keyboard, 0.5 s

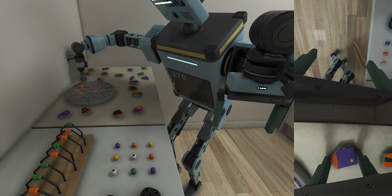R -450 423 1071, 0 100 0, -32 0 95, 55. L 234 238 311, 0 100 0, -98 0 20, 110. Base. Camera 439, 1 48 88, 100 -1 0

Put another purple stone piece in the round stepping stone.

R> d14 r42 s14 e3 x10
